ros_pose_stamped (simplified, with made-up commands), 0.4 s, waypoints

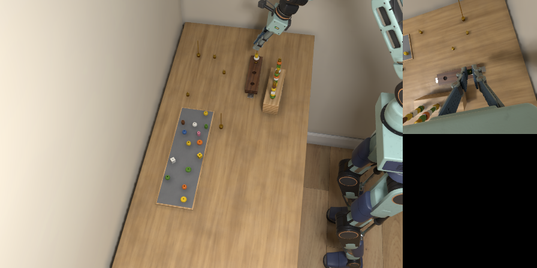R 545 -353 130, 43 -1 -90, 0 -100 1, 15. Base. Camera 483 1000 1468, 13 -55 -83, -98 -18 -3
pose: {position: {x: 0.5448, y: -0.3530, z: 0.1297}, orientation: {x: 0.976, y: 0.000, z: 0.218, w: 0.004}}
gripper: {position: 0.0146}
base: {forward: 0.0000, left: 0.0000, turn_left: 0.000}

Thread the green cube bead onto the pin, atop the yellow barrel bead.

pose: {position: {x: 0.5446, y: -0.3521, z: 0.1269}, orientation: {x: 0.976, y: 0.000, z: 0.218, w: 0.004}}
gripper: {position: 0.0119}
